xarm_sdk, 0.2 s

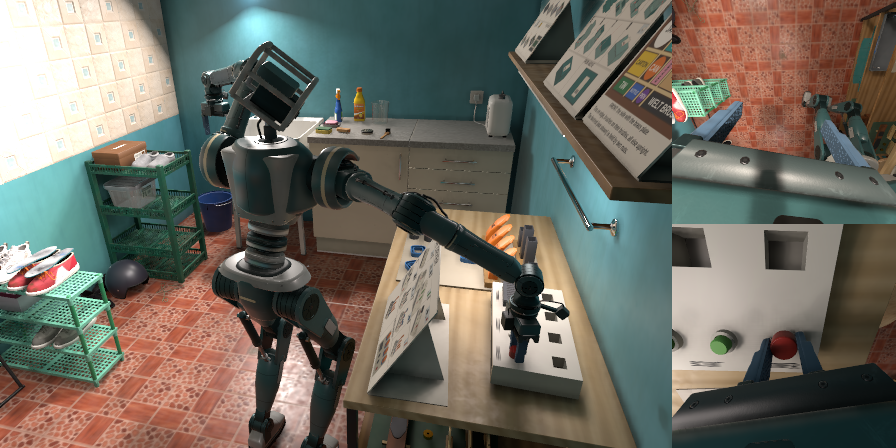R -59 -767 74, 0 -1 -100, -89 -45 0, 33. L 314 479 409, 0 0 -100, 0 -100 0, 110. Base. Camera -1070 -838 870, 79 45 -43, 49 -87 -3
right.set_servo_cartesian([-59.4, -767.3, 74.1, 180.0, -0.4, -63.0])
right.set_gripper_position(254)
left.set_servo_cartesian([314.2, 479.1, 409.2, 179.8, 0.0, -0.1])
left.set_gripper_position(850)
base.move(0.0, 0.0, 0.0)

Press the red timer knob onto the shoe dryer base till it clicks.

right.set_servo_cartesian([-59.9, -768.7, 70.1, 180.0, -0.3, -62.9])
right.set_gripper_position(0)
left.set_servo_cartesian([313.8, 474.4, 412.3, 180.1, 0.0, -0.1])
base.move(-0.2, -0.1, 0.0)
